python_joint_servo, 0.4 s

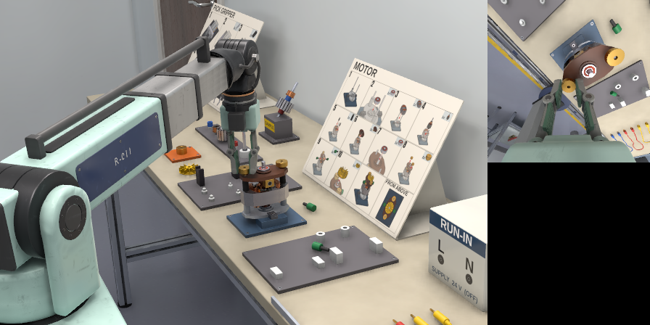R joints -42 93 104 104 0 -92 166, 546 450 130, 1 0 -100, 83 -56 1, 24. Torso joints 640. Base. Camera -27 -997 729, 34 87 -36, 92 -39 -6
arm.servo_j([-0.738, 1.624, 0.104, 0.104, -0.006, -1.611, 2.899])
arm.gripper.move(0.024)
torso.move(0.640)
base.move(0.000, 0.000, 0.000)

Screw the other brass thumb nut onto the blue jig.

arm.servo_j([-0.739, 1.623, 0.104, 0.104, -0.006, -1.610, 2.900])
arm.gripper.move(0.039)
